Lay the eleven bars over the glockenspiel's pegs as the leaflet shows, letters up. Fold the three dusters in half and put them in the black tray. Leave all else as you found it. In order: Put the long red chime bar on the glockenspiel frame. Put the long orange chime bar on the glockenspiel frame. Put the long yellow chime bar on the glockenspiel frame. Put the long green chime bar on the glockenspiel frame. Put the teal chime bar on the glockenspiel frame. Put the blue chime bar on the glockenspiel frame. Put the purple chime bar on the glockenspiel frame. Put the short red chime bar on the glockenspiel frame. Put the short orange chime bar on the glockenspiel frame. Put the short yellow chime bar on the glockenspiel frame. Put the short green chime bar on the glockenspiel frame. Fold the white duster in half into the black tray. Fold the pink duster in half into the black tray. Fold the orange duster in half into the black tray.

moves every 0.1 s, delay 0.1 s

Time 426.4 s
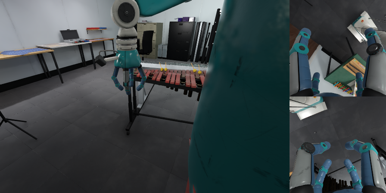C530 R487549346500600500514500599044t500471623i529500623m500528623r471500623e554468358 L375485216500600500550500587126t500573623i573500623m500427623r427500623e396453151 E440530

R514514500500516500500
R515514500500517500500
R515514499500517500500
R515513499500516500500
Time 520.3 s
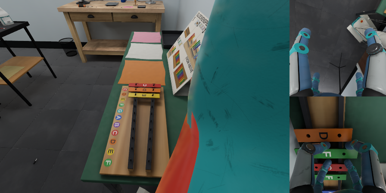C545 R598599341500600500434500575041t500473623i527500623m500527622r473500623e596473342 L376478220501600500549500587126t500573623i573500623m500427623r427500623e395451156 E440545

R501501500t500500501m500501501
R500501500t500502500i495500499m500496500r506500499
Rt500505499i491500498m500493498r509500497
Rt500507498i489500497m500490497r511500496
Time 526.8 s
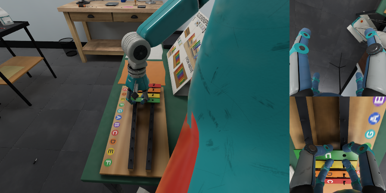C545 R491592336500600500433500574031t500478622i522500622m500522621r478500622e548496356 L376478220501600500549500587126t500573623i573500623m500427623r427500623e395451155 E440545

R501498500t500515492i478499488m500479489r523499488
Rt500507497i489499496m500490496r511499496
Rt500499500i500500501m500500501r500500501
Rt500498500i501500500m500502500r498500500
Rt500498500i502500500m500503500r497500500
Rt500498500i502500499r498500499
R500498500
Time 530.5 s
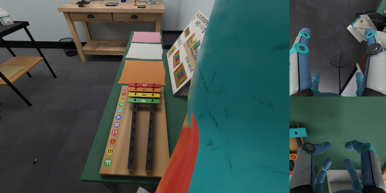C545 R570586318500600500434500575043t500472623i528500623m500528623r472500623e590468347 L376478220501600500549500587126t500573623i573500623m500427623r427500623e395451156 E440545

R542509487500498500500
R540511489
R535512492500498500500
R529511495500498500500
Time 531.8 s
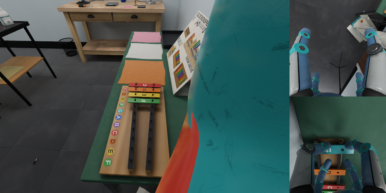C545 R596595311500600500431500572043t500472623i528500623m500528623r472500623e599474340 L376478220501600500549500587126t500573623i573500623m500427623r427500623e395451156 E440545

R500505500
R500505500
R500505500
R500504499
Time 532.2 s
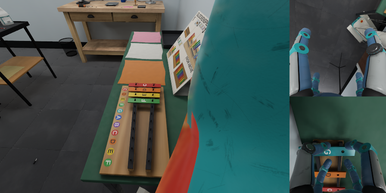C545 R596597311500600500431500572043t500472623i528500623m500528623r472500623e599476339 L376478220501600500549500587126t500573623i573500623m500427623r427500623e395451156 E440545

R501504500
R501503500
R500502500
hold
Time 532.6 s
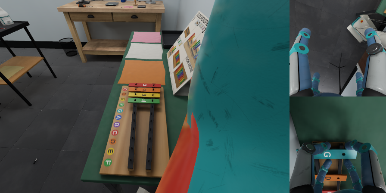C545 R597599311500600500431500572043t500472623i528500623m500528623r472500623e600478338 L376478220501600500549500587126t500573623i573500623m500427623r427500623e395451156 E440545

hold
Rt500505500i495500500m500496500r505500500
hold
Rt500505500m500496500r505500500
Rt500501499i499500499m500499499r502500499
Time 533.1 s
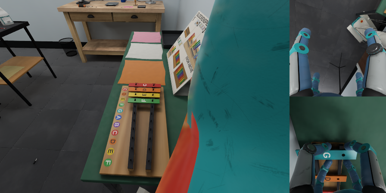C545 R596599311500600500431500572038t500475623i526500623m500526623r474500623e600478338 L376478220501600500549500587126t500573623i573500623m500427623r427500623e395451156 E440545

Rt500509496i488500495m500488495r514500494
Rt500516492i478500489m500478489r524500488
Rt500520490i473500485m500473486r528500484
Ri475500487m500476488r526500486
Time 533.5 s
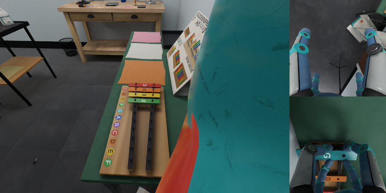C545 R596600311500600500431500572032t500477622i523500622m500522621r478500622e600478338 L376478220501600500549500587126t500573623i573500623m500427623r427500623e395451156 E440545

Rt500518491
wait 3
R500493500
R498487500500500499500
R493481499500501499500
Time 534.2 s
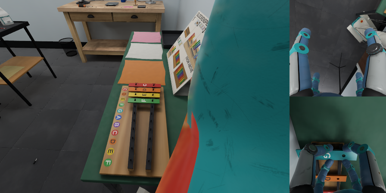C545 R596599311500600500431500572031t500478622i522500621m500522621r478500622e600477339 L376478220501600500549500587126t500573623i573500623m500427623r427500623e395451156 E440545

R487479500
R477480502500502500500
R467482505
R463486508500502500500
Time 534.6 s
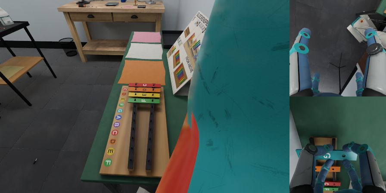C545 R590591311500600500432500574031t500478622i522500621m500522621r478500622e596471342 L376478220501600500549500587126t500573623i573500623m500427623r427500623e395451156 E440545

R462489511
R463491512
R463492512
R462493513
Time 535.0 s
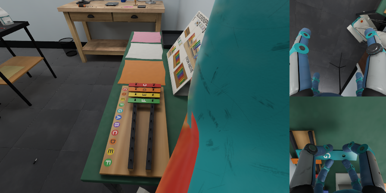C545 R572586316500600500434501575031t500478622i522500621m500522621r478500622e589468347 L376478220501600500549500587126t500573623i573500623m500427623r427500623e395451156 E440545

R461494514e485502510
R462495514e484503509
R462495513
R462496513
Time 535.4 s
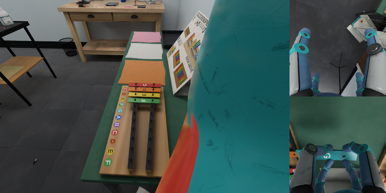C545 R555584322500600500433501574031t500478622i522500621m500522621r478500622e583470351 L376478220501600500549500587126t500573623i573500623m500427623r427500623e395451155 E440545

R462496513
R461497512
R461498511
R460498510
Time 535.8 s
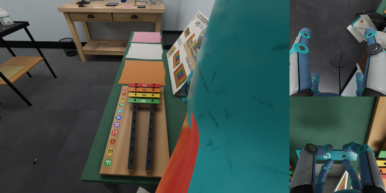C545 R538583327500600500433501574031t500478622i522500621m500522621r478500622e577474354 L376478220501600500549500587126t500573623i573500623m500427623r427500623e395451155 E440545

R460498507
R460499503
R459499500i476499488r526499486
R460499498
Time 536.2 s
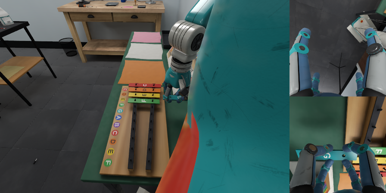C545 R523583330500600500433501574031t500478622i522500621m500522621r478500622e571480356 L376478220501600500549500587126t500573623i573500623m500427623r427500623e395451155 E440545

R460499496e472519504
R460499495e469518503
R461499495501500500500
R467503496i476499488r526499486
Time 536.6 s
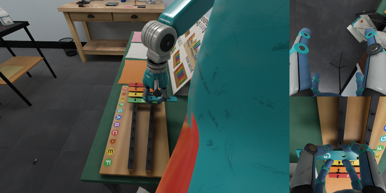C545 R505583329500600500433501574031t500478622i522500622m500522621r478500622e559489357 L376478220501600500549500587126t500573623i573500623m500427623r427500623e395451155 E440545

R474507498i476499488r526499486
R482508498i476499488r526499486
R488507498i476499488r526499486
R494503499i476499487r526499486
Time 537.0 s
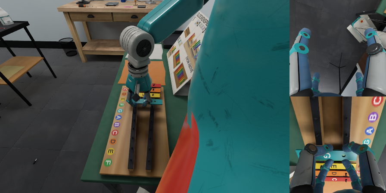C545 R493586327501600500433500574031t500478622i522500622m500522621r478500622e549496356 L376478220501600500549500587126t500573623i573500623m500427623r427500623e395451155 E440545

R499500500i476499487r526499486
Ri476499487r526499486
Ri476498487r526499486
Ri476498487r526498486
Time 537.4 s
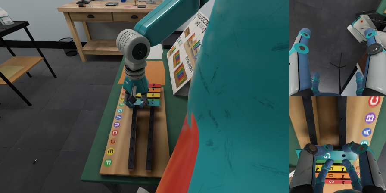C545 R491587327501600500433500574031t500478622i522500622m500522621r478500622e548497356 L376478220501600500549500587126t500573623i573500623m500427623r427500623e395451155 E440545

Ri476498487r526498486
R501499500i476498487r526498486
R501500500i476498487r526498486
R501501501i476498487r526498486
R501502500i476498487r526498486
R501503500i476498487r526498486
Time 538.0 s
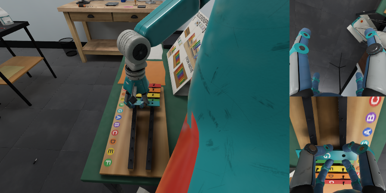C545 R491588328500600500433500574031t500478622i522500622m500522621r478500622e548498355 L376478220501600500549500587126t500573623i573500623m500427623r427500623e395451155 E440545

R501503500i476498487r526498486
R501502499i476498487r526498486
R500503499i476498487r526498486
R500504500i476498487r526498486
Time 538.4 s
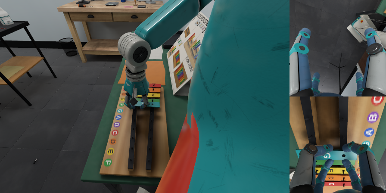C545 R491589328501600500433500574031t500478622i522500622m500522621r478500622e548498355 L376478220501600500549500587126t500573623i573500623m500427623r427500623e395451155 E440545

R501503500i476498487r526498486
R501501500i476498487r526498486
Ri476498487r526498486
Ri476498487r526498486
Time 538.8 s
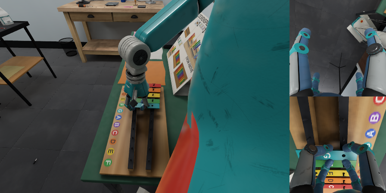C545 R491591328500600500433500574031t500478622i522500622m500522621r478500622e547500355 L376478220501600500549500587126t500573623i573500623m500427623r427500623e395451155 E440545

Ri476498487r526498486
Ri476498487r526498486
R501499499t500511495i485499493m500486494r516499492
Rt500502499i497500499m500497499r503500499
R500498499t500499500i501500500m500501500r499500500
Rt500498500i502500500m500502500r498500500
Rt500497500i503500500m500503500r497500500
R501498500
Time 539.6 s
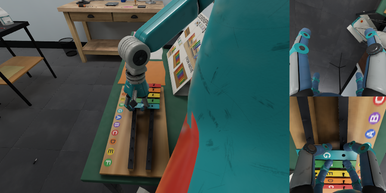C545 R491591327500600500433500574036t500475622i525500622m500525622r476500622e547500355 L376478220501600500549500587126t500573623i573500623m500427623r427500623e395451156 E440545

hold
R501498500m500500499
Rm500499500
R501498500r499500500
Rt500499500i501500500m500502501r498500500
R500498500t500498500i502500500m500503501r497500500
Rt500498501i502500501m500503501r498500501
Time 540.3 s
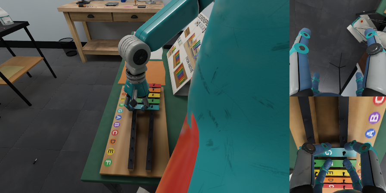C545 R491591327501600500433500574039t500473622i527500622m500526622r473500622e548499355 L376478220501600500549500587126t500573623i573500623m500427623r427500623e395451156 E440545

Ri502500501r498500501
hold
R501497499t500499500
R501491499m500501500
R504485500t500502499i498500499m500499500r503500499
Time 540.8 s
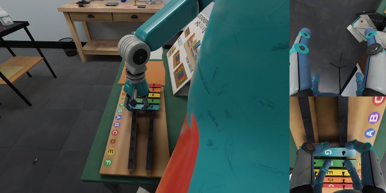C545 R491590327501600500433500574044t500471623i529500623m500528623r471500623e548499355 L376478220501600500549500587126t500573623i573500623m500427623r427500623e395451155 E440545

R511482501500500501500t500507498i491500497m500492498r510500497
R521483502t500502499i497500499m500498499r504500499
R534488502t500508498i487500496m500488496r513500496
R542494502t500498502i503500502m500503502r496500502
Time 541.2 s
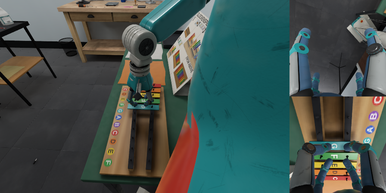C545 R496584328500600500433499574036t500475622i524500621m500525622r476500622e553493357 L376478220501600500549500587126t500573623i573500623m500427623r427500623e395451155 E440545

R544497501i504500502m500504502
R545498501
R545499500t500498500r496500501
R545499500m500501500
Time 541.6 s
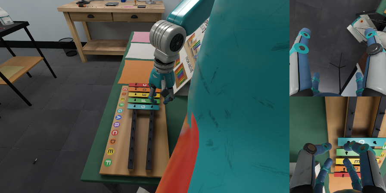C545 R514582329500600500433499574039t500474624i526500623m500526623r474500623e566485356 L376478220501600500549500587126t500573623i573500623m500427623r427500623e395451156 E440545

R545499500
R544499500
R544500499
R544501498
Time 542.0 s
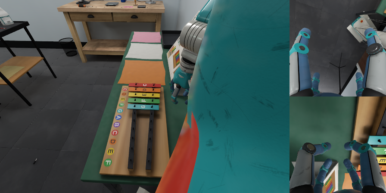C545 R536583329499600500433499574041t500473623i527500623m500527623r473500623e578473353 L376478220501600500549500587126t500573623i573500623m500427623r427500623e395451156 E440545

R545502498
R544503499
R544504499
R544505499
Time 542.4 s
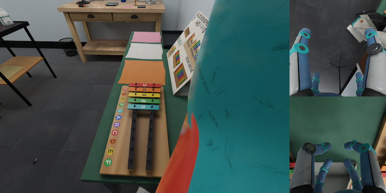C545 R553584329499600500433499574041t500473623i527500623m500527623r473500623e583467351 L376478220501600500549500587126t500573623i573500623m500427623r427500623e395451156 E440545

R544505501
R543505503
R542505507
R542505512
